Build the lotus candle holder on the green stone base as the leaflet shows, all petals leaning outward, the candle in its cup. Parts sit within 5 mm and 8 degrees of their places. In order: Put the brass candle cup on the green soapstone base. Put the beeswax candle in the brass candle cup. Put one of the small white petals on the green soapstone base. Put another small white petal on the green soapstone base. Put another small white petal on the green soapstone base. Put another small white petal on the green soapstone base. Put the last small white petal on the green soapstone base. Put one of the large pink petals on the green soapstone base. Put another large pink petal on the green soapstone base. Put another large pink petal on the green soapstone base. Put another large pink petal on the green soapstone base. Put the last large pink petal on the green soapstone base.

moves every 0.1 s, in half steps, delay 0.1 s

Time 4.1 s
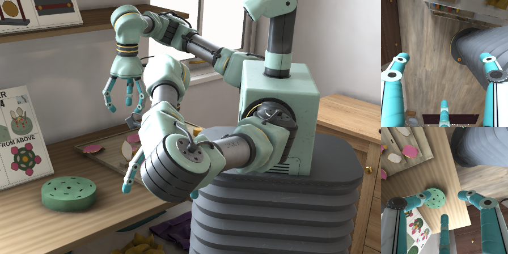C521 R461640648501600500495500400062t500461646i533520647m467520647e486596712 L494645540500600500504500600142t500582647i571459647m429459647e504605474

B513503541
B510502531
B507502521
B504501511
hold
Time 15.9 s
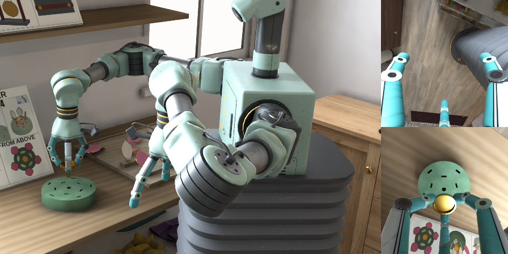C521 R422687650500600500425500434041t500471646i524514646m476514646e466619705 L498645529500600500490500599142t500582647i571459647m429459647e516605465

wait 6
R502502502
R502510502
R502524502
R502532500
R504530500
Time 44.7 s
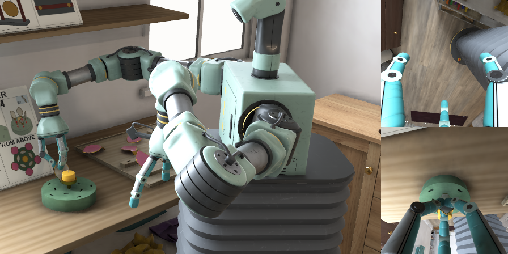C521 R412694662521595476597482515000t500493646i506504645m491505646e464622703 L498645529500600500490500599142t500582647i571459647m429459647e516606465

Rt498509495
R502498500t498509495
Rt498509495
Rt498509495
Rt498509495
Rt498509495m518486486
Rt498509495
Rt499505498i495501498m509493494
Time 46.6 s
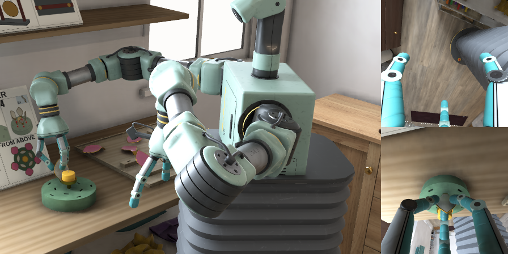C521 R412694662521595476597482515025t500479647i518510646m482510647e464622703 L498645529500600500490500599142t500582647i571459647m429459647e516606465

R501470510
R506456520
R525456534500498500500
R553468550500496500500
R582484563500494500500
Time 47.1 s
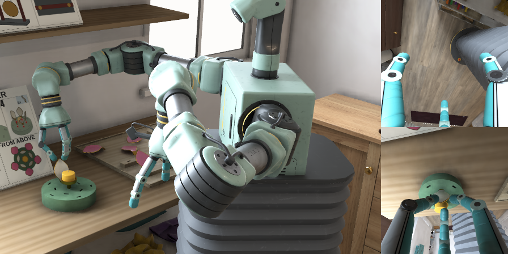C521 R414686667521595476597483515026t500479647i518510646m482510647e466618706 L498645529500600500490500599142t500582647i571459647m429459647e516606465

R601494571498494500500
R611500574498494500500
R613504576498494498500
R613504576500494498500
R613504574500492498500
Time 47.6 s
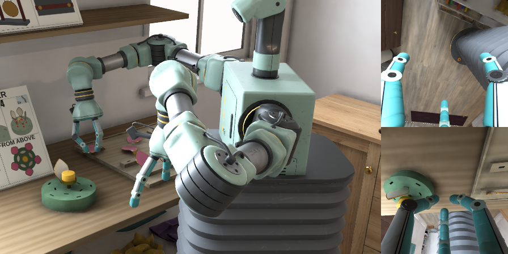C521 R438686684522595476596483520026t500479647i518510646m482510647e485617727 L498644529500600500490500599142t500582647i571459647m429459647e516606465

R613504574500492500500
R613504574498494500500
R613504576498494498500
R613502576498494498500
R611502574500492498500
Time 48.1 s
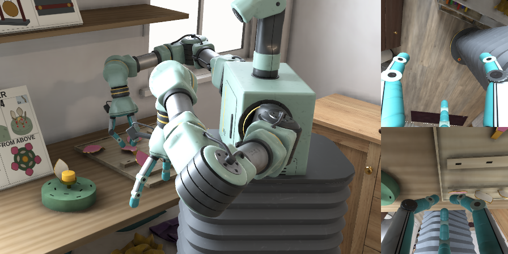C521 R464688702523594476595483525026t500479647i518510646m482510647e512618742 L498644529500600500490500599142t500582647i571459647m429459647e516606465

R609502571500494500500
R594502560500494500500
R570502544
R540500525
R519498510500498498500
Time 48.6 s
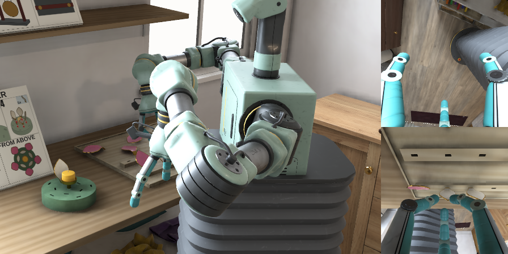C521 R486689716523594477594484530026t500479647i518510646m482510647e538621747 L498644530500600500490500599142t500582647i571459647m429459647e516606465

hold
hold
hold
hold
hold
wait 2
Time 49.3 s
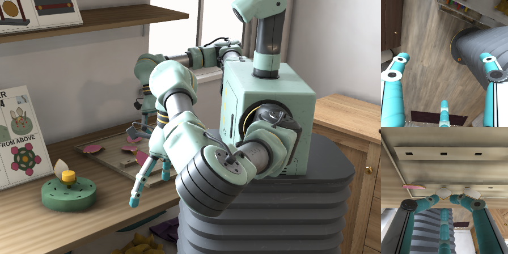C521 R487689717524594477594483530026t500479647i518510646m482510647e540621747 L498644530500600500490500599142t500582647i571459647m429459647e516606465

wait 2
R502506498
R501518494498500498500
R503532492
R507538489498500498500
R509534489
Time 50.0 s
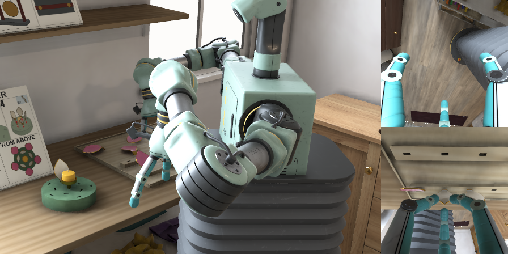C521 R487693716525594476594483530026t500479647i518510646m482510647e539621747 L498644530500600500490500599142t500582647i571459647m429459647e516606465

R509524491
R505512493500500500500
R504502498
hold
hold
Rt500506500i496498500m504498500
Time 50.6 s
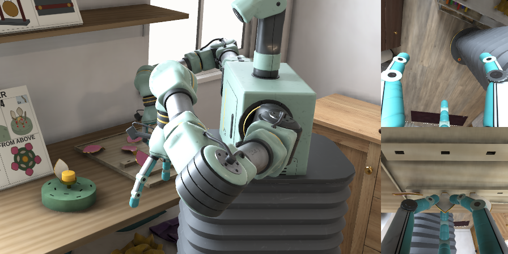C521 R488698715526593476594482530026t500479647i518510646m482510647e538621747 L498644530500600500490500599142t500582647i571459647m429459647e516606465

hold
Rt500506500i496498500m504498500
Rt500506500i496498500m504497500
Rt500506500i496498500m504497500
Rt500506500i496497500m505497500
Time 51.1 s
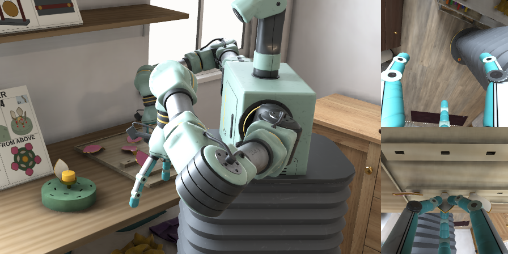C521 R488698715526593476594482530015t500486647i514508647m486508647e538621747 L498644530500600500490500599142t500582647i571459647m429459647e516606465

Rt500506500i495497500m505498500
Rt500506500i495497500m505498500
Rt500500499i495497500m500500499
Ri495497500
Rt500508496i493497496m509494495
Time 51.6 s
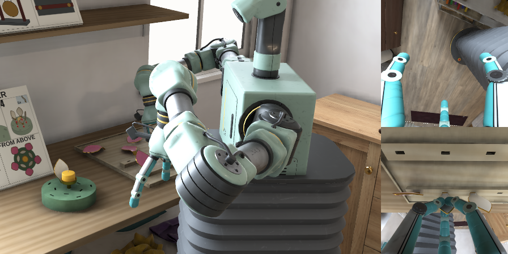C521 R488698715526594476594482530004t500492648i508504648m489507648e538621747 L498644529500600500490500599142t500582647i571459647m429459647e516606465

Rt500514494i488494491m515491492
Rt500517492i484492488m520489489
hold
Rm518488488
hold
Rm517487488
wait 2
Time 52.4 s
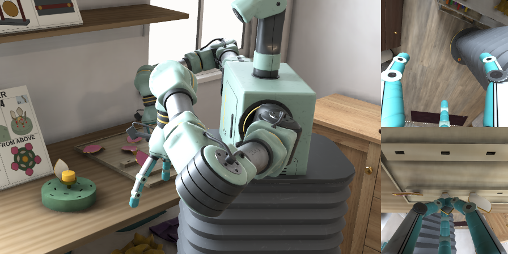C521 R488698715526594476594482530000t500495647i506504646m491507647e538621747 L498644530500600500490500599142t500582647i571459647m429459647e516606465

R502488498e500506498
R500478498e502506500
R495460492500496500500
R487444485500492502500
R465430463502484504500
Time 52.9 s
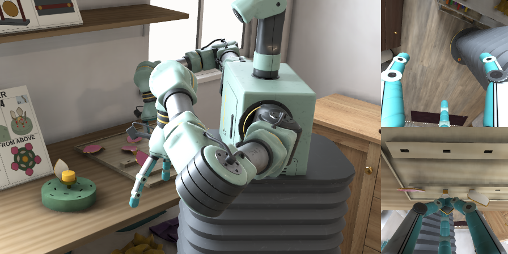C521 R487693714526594476593482532000t500495647i506504646m491506647e538622747 L498644530500600500490500599142t500582647i571459647m429459647e516606465

R441424443502476504500
R421424425503468506500
R410430416501464506500
R405446408501462506500e362466458
R401462404502462504500e355464447
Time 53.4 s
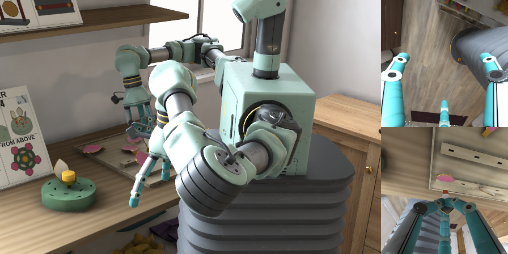C521 R471677699526595483584486552000t500495647i506504646m491506647e520618744 L497645529500600500490500599142t500582647i571459647m429459647e516606465

R399480403502462504500e355466433
R399492403500464504500
R397498401500464504500
R397496401500462504500
R395496401502462504500
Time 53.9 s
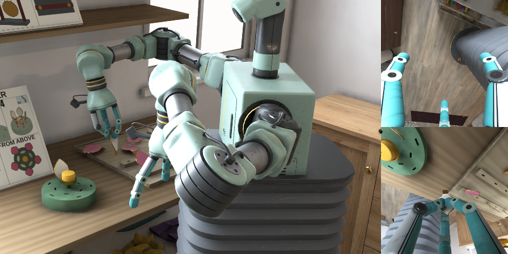C521 R446674677528596493565487575000t500495647i506504646m491506647e487611728 L498645529500600500490500599142t500582647i571459647m429459647e516606465

R397498401502462504500
R397498401502462502500
R397498403500462502500
R402506412500464500500
R411518426500466500500
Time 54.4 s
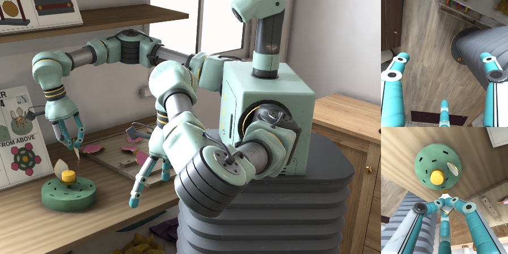C521 R421674654528596503539486591000t500495647i506504646m491506647e462608698 L498645529500600500490500599142t500582647i571459647m429459647e516605465

R432542454502470500500
R454558478502474500500
R478556498500484500500
R492540505
R501520506498498502500
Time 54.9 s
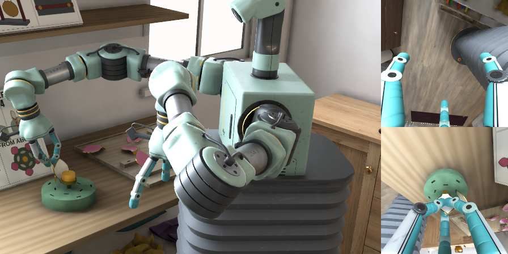C521 R408684645529595509520485597000t500495647i506504646m491506647e453613673 L498645529500600500490500599142t500582647i571459647m429459647e516605465

hold
hold
Rt500513493m517486488
hold
hold
hold
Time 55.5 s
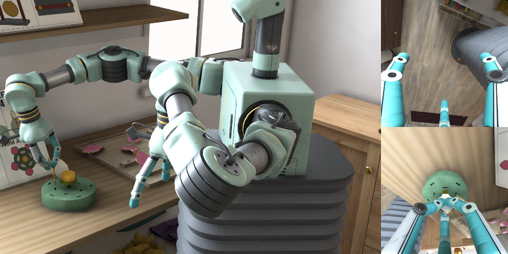C521 R408686645528596509519486597000t500495647i506504646m491506647e453615674 L498645529500600500490500599142t500582647i571459647m429459647e516605465

R504498504
R505498506
hold
hold
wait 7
R504500498502498500500
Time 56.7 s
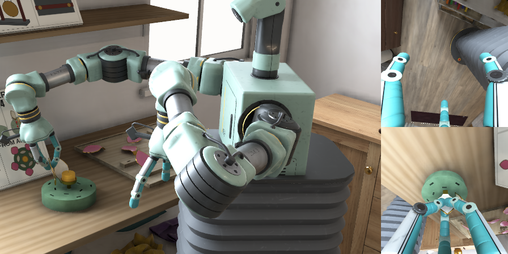C521 R408686646528596509520486597000t500495647i506504646m491506647e453615674 L498645529500600500490500599142t500582647i571459647m429459647e516605465

R502504496504496498500
R501506494506496497500
R501508494506496497500
R504508496
R504510498
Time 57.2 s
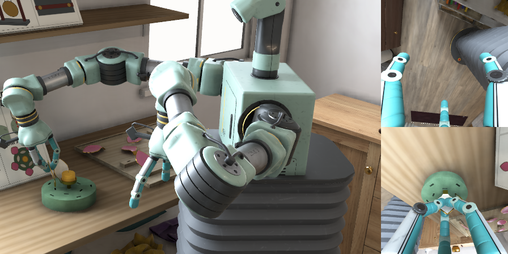C521 R408688645529595513517482597000t500495647i506504646m491506647e452616670 L498645529500600500490500599142t500582647i571459647m429459647e516605465

R502508502502500500500
R502508504
R504510502
R504510502
R504510502
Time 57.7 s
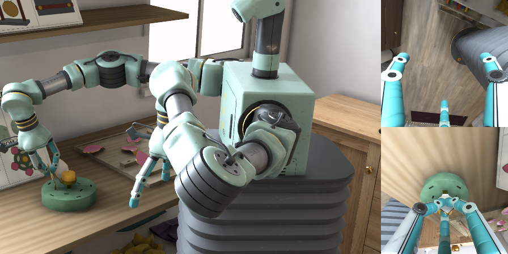C521 R408691645529595514516481597000t500494647i506504646m491506647e452618668 L498645529500600500490500599142t500582647i571459647m429459647e516605465

R504510502
R504510502
R502508502
R502504502
hold
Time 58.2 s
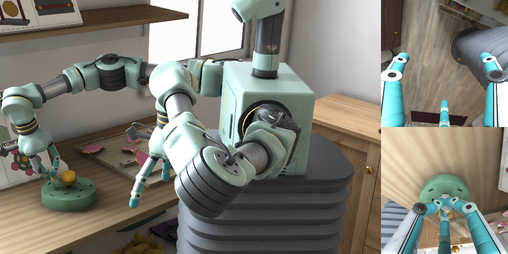C521 R408693645529595514516481597000t500495647i506504646m491506647e452620668 L498645529500600500490500599142t500582647i571459647m429459647e516605465

R504500502
hold
hold
R504498502
hold
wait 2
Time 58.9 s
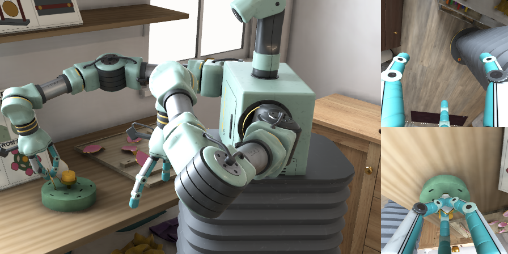C521 R408693644529595514516481597000t500495647i506504646m491506647e452620668 L498645529500600500490500599142t500582647i571459647m429459647e516605465

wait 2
R504498504t500507496i492495495m509492494
Rt500501500i499500500m501500500
Rt500498500i501501500m499501500
Rt500497500i502502500m498501500
Rt500496499i503502499m497501499
Rt500491499i507504499m494503499
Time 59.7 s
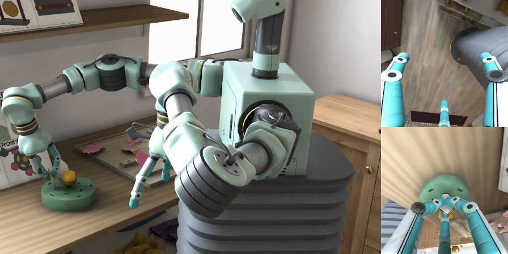C521 R408693645529595514516481597006t500492647i508505647m489508648e452620668 L498645529500600500490500599142t500582647i571459647m429459647e516605465

Rt500487500i510506500m490505499
Rt500490500i508504501m494503500
Rm498501500
Ri502501500
R502492502
R498482500
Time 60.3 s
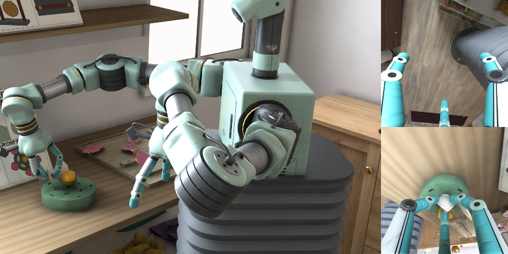C521 R408693645529595514516481597026t500479647i518510647m482511647e452620668 L498645529500600500490500599142t500582647i571459647m429459647e516605465

R498466500
R500448504498504500500
R518440519498510502500
R542444544498518504500
R570458568498524504500
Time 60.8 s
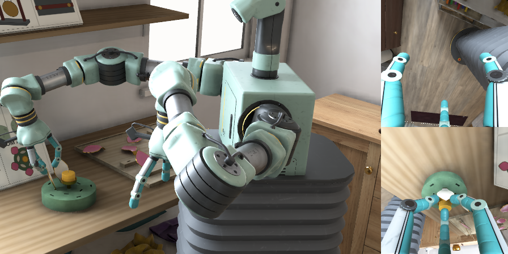C521 R408685645529595513519481596027t500479647i518511646m482511647e452614670 L498645529500600500490500599142t500582647i571459647m429459647e516605465

R590476586498528504500
R599488594498532502500
R603496597498534502500
R603498595498534502500
R603498595498532502500
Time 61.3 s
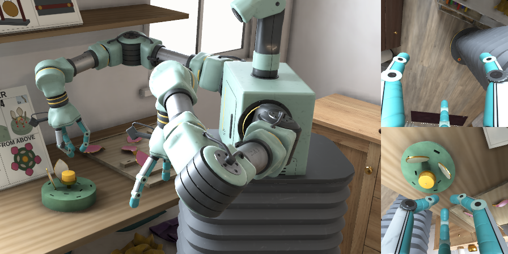C521 R427680664528596505541483590027t500479647i518511646m482511647e465610704 L498644529500600500490500599142t500582647i571459647m429459647e516606465

R603498595498532500500
R603498595498532500500
R603498593498534500500
R603498593498534498500
R603498593498532498500
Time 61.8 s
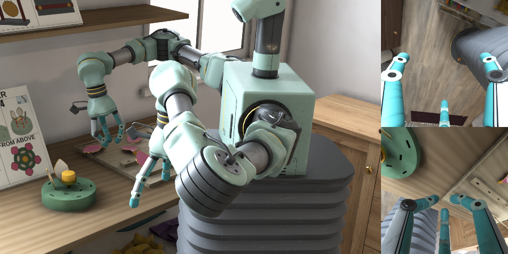C521 R451680686526597496563486576027t500479647i518511646m482511647e491613731 L498644529500600500490500599142t500582647i571459647m429459647e516606465

R603498595498532498500
R603496593498532498500
R603496593498532496500
R600500591498532496500
R600506591497532494500
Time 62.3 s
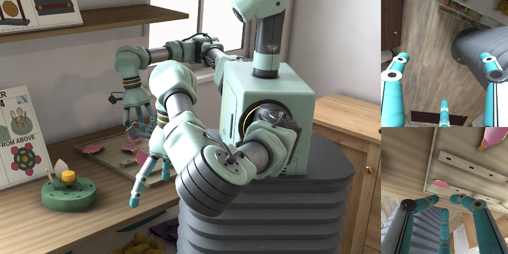C521 R474680708525596487581487557027t500479647i518511646m482511647e524618745 L498644530500600500490500599142t500582647i571459647m429459647e516606465

R596518588497532494500
R592532582497530494500e604524497
R576540568500526496500
R555536549500520496500
R533524529500512498500
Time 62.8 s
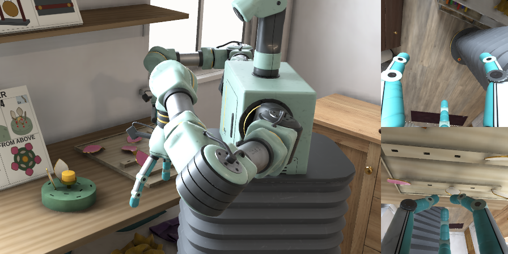C521 R496685728524595478592485535027t500479647i518511646m482511647e552625746 L498644530500600500490500599142t500582647i571459647m429459647e516605465

hold
R506500501
hold
hold
hold
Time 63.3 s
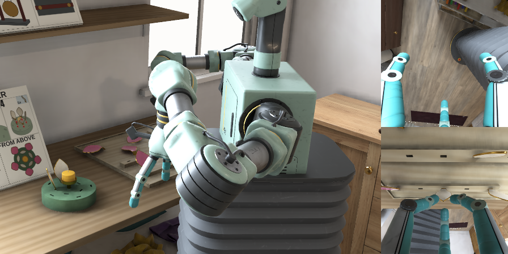C521 R500689732523594477594484530027t500479647i518511646m482511647e556625746 L498645530500600500490500599142t500582647i571459647m429459647e516605465

hold
hold
R500496496
hold
R500496496
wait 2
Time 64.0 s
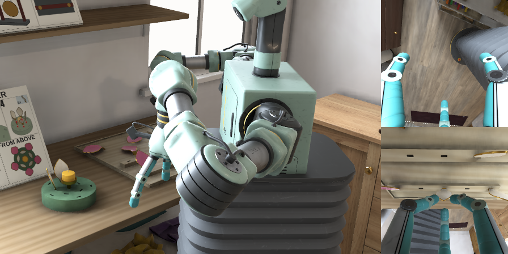C521 R499689731523594477594484530027t500479647i518511646m482511647e556625746 L498644530500600500490500599142t500582647i571459647m429459647e516605465

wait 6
R504506496500500498500
R505516492498500496500
R509530489498500496500
R511538487498500496500
R511534489
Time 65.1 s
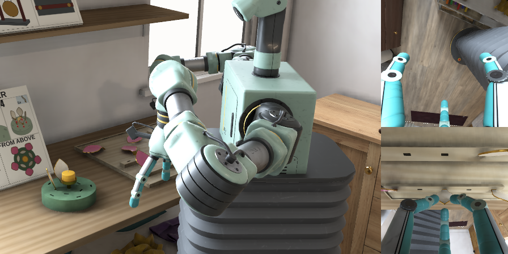C521 R500693730525594476594482530027t500479647i518511646m482511647e555626746 L498644530500600500490500599142t500582647i571459647m429459647e516605465

R509524491
R507512493e506508499
Re504508500
hold
hold
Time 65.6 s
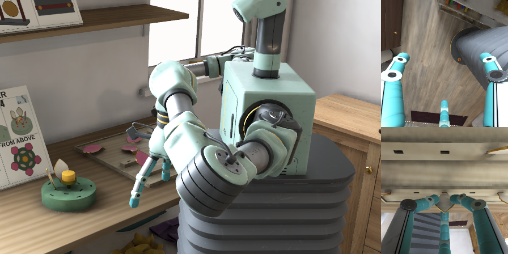C521 R502698728526593475593482530027t500479647i518511646m482511647e555627746 L498645530500600500490500599142t500582647i571459647m429459647e516606465

hold
Rt500504500i497498500m503498500
Rt500505500i496498500m504497500
Rt500505500i496498500m504497500
Rt500505500i496498500m504497500
Rt500505500i496497500m504497500
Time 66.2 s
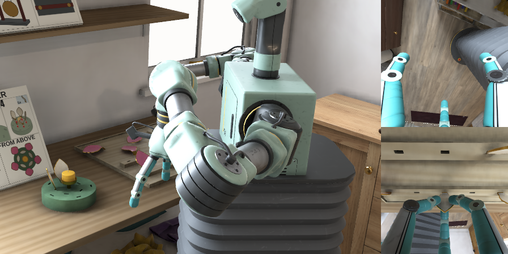C521 R502698729526593475594482530019t500483647i515509646m485509647e555627746 L498644530500600500490500599142t500582647i571459647m429459647e516606465

Rt500505500i496497500m505497500
Rt500505500i496497500m505498500
Rt500505500i496498500m505498500
Rt500500499i495498500m501500500
Rt500499500i495498500
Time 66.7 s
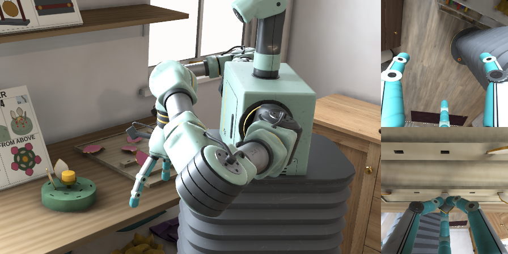C521 R502698729526593475594482530006t500490647i510505647m490506647e555627746 L498644530500600500490500599142t500582647i571459647m429459647e516606465

Rt500504498i496498497m506496496
Rt500510496i490495493m513492493
Rt500514493i485492489m519489488
hold
hold
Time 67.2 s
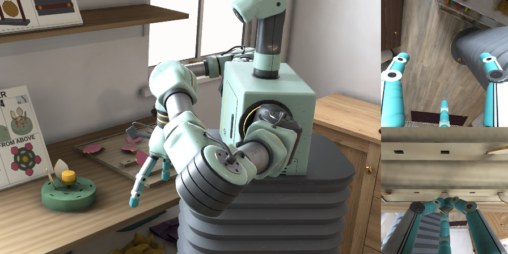C521 R502698729526593475594482530001t500493646i507503645m491505647e555627746 L498644530500600500490500599142t500582647i571459647m429459647e516606465

hold
R502488500i486494491
R500478498
R497462494500504500500
R491448487502508502500
R469440469506522501500
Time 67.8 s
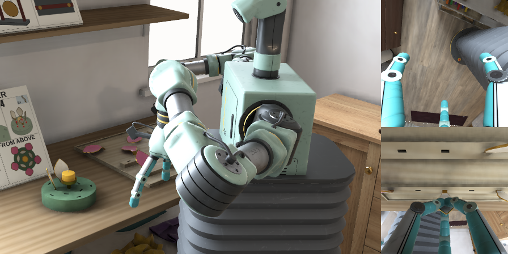C521 R501694728526593475594482530000t500493646i506503645m492506647e555626746 L498644530500600500490500599142t500582647i571459647m429459647e516606465

R447438448508534501500e460506504
R425450426510546503500
R412466415510554503500
R405484408510558503500i486495492m518489488
R403492404508558503500
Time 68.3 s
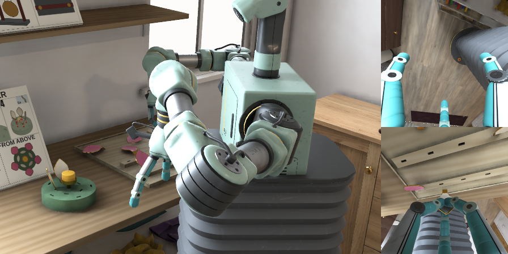C521 R488683716517596476598483501000t500493646i506503645m492506647e546626747 L498644530500600500490500599142t500582647i571459647m429459647e516606465

R403496402504558504500
R403496402503560506500
R403496402503560506500
R403498402500560504500
R403498402498560504500
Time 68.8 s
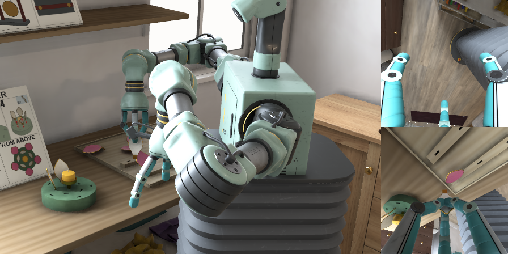C521 R464682694503597476588486455000t500493646i506503645m492506647e522617745 L498644530500600500490500599142t500582647i571459647m429459647e516605465

R401498404496560504500e387464454
R401498404495560507500e391468445
R403500406495558507500i486496492e397478443
R418506417492550505500
R434512434492540503500
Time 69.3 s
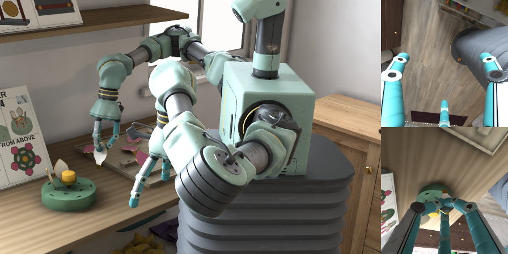C521 R440682671489597477558487420000t500493646i506503645m492506647e496609733 L498645529500600500490500599142t500582647i571459647m429459647e516606465

R460518459494526503500
R480518480
hold
R500504500500502502500
Ri486497493
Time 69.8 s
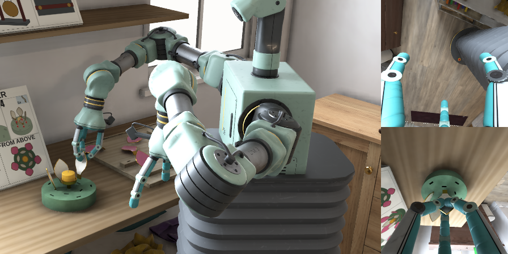C521 R430686662483596476542485410000t500493646i506503645m492506647e486611727 L498645529500600500490500599142t500582647i571459647m429459647e516605465

hold
hold
hold
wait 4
R502498502498500500500
R502502504496498498500i486498493m518488487
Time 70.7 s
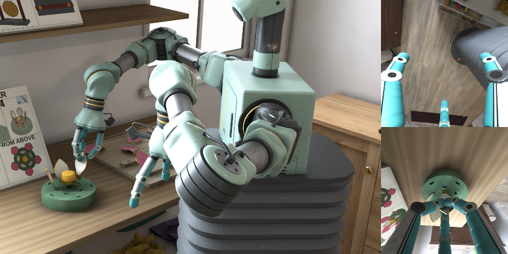C521 R430686662483596476541485410000t500493646i506503646m492506647e486611727 L498645529500600500490500599142t500582647i571459647m429459647e516605465

R501506506494498497500
R501508506494498497500
R501508506494498499500
R502510504
R502510502
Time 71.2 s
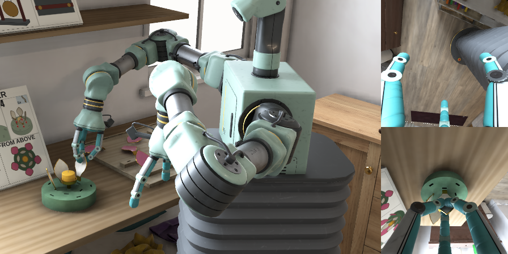C521 R430688663485595472542481411000t500493646i506504646m492506647e487612728 L498645529500600500490500599142t500582647i571459647m429459647e516605465

R504510500
R504510500
R502510500
R502510500
R502510500
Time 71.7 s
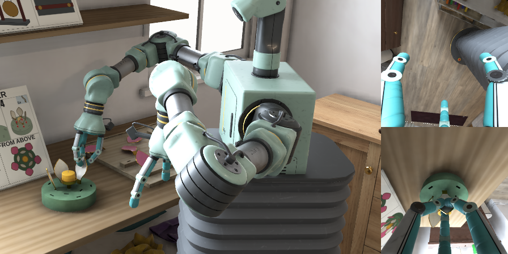C521 R430691663485595471543480412000t500493646i506504646m492506647e487614728 L498645529500600500490500599142t500582647i571459647m429459647e516605465

R502510500
R502510500
R502506500
R502502500
R502498500
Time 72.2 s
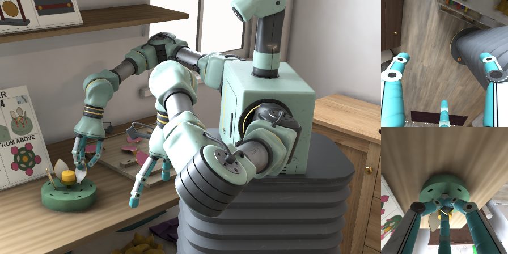C521 R430693663485595471543480412000t500493645i506504646m492506647e486615728 L498644529500600500490500599142t500582647i571459647m429459647e516605465

Ri487499493m519488486
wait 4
Rt500508495i490498495m515491490
Rt500503498i496500498m505497497
Rt500499500i501500500m499500500
Rt500498500i502501500m498501500
Rt500497500i503502500m498501500
